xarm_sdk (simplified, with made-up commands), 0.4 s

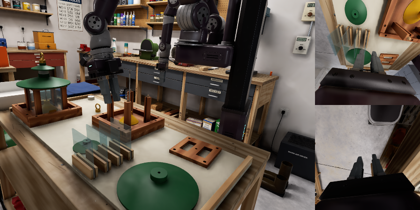R 362 -200 912, 0 0 -100, -22 98 0, 28. L 176 543 989, -29 2 -96, -24 -97 5, 22. Base. Camera -225 1024 1175, 42 -85 -31, -88 -46 7
right.set_servo_cartesian([361.6, -199.6, 911.9, 179.9, 0.3, -167.4])
right.set_gripper_position(256)
left.set_servo_cartesian([175.6, 543.4, 988.7, 177.0, 16.6, -14.9])
left.set_gripper_position(202)
base.move(0.0, 0.0, 0.0)

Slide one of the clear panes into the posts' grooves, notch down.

right.set_servo_cartesian([361.6, -199.6, 911.8, 179.8, 0.2, -167.4])
left.set_servo_cartesian([159.3, 552.8, 955.0, 177.8, 17.1, -14.3])
